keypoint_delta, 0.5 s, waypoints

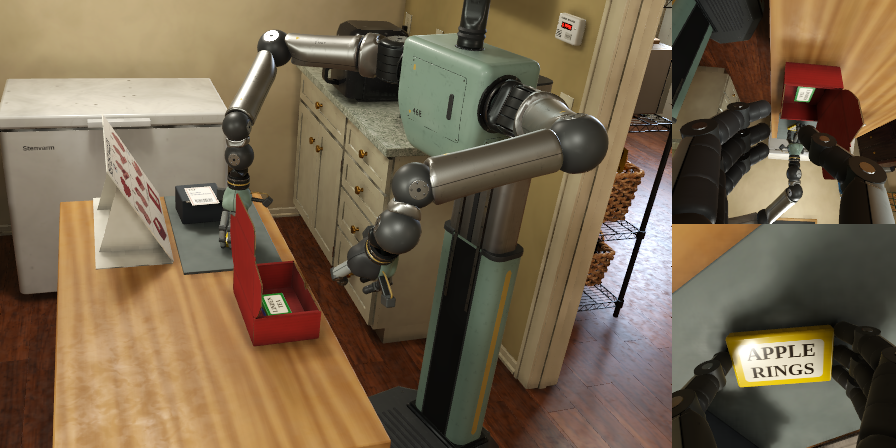R -193 935 1749, 0 100 -1, -15 -1 -99, 93, tips 0 -58 145, 23 53 146, 0 53 146, -23 53 146. L 97 705 1178, -21 77 60, -95 0 -32, 25, tips 0 22 145, 23 -21 147, 0 -20 147, -23 -21 146. Base. Camera 1821, 4 45 89, 100 -9 0

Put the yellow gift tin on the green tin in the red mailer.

R499492500499500484505500516t500505500i500495500m500495500r500495500 L501501500495500498503500501t500501501i500500501m500500501r500500501 B500500500
